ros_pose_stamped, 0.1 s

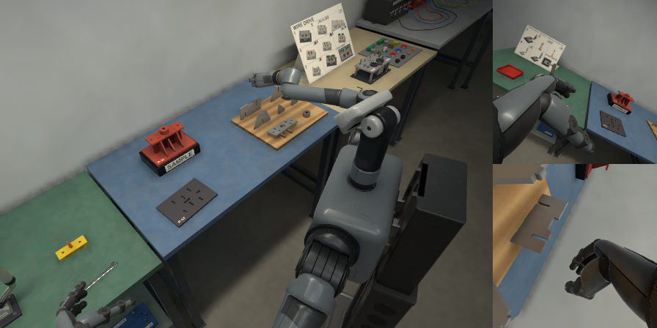R 636 -670 149, 56 -72 -40, 79 62 -1, 24, tips 17 26 124, 25 67 124, 6 67 124, -13 40 67. L 459 483 307, 12 -85 -50, -98 -19 9, 96, tips 17 13 122, 29 -106 123, 6 -107 125, -18 -107 121. Base. Camera 49 585 954, 34 -62 -70, -90 -44 -4
right_pose: {position: {x: 0.6357, y: -0.6701, z: 0.1487}, orientation: {x: 0.363, y: 0.753, z: -0.244, w: 0.491}}
right_gripper: {position: 0.0245}
right_thumb: {thumb_x: 0.0168, thumb_y: 0.0263, thumb_z: 0.1238}
right_index: {index_x: 0.0254, index_y: 0.0673, index_z: 0.1243}
right_middle: {middle_x: 0.0056, middle_y: 0.0672, middle_z: 0.1244}
right_ring: {ring_x: -0.0131, ring_y: 0.0399, ring_z: 0.0666}
left_pose: {position: {x: 0.4592, y: 0.4835, z: 0.3069}, orientation: {x: 0.685, y: -0.533, z: 0.358, w: 0.346}}
left_gripper: {position: 0.0960}
left_thumb: {thumb_x: 0.0169, thumb_y: 0.0127, thumb_z: 0.1220}
left_index: {index_x: 0.0291, index_y: -0.1060, index_z: 0.1235}
left_middle: {middle_x: 0.0056, middle_y: -0.1069, middle_z: 0.1246}
left_ring: {ring_x: -0.0180, ring_y: -0.1070, ring_z: 0.1210}
base: {forward: 0.0000, left: 0.0000, turn_left: 0.000}

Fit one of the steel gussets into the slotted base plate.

right_pose: {position: {x: 0.6118, y: -0.6751, z: 0.1266}, orientation: {x: 0.470, y: 0.762, z: -0.223, w: 0.385}}
right_gripper: {position: 0.0246}
right_thumb: {thumb_x: 0.0172, thumb_y: 0.0263, thumb_z: 0.1230}
right_index: {index_x: 0.0253, index_y: 0.0674, index_z: 0.1240}
right_middle: {middle_x: 0.0056, middle_y: 0.0674, middle_z: 0.1245}
right_ring: {ring_x: -0.0131, ring_y: 0.0399, ring_z: 0.0669}
left_pose: {position: {x: 0.4588, y: 0.4834, z: 0.3067}, orientation: {x: 0.684, y: -0.533, z: 0.358, w: 0.346}}
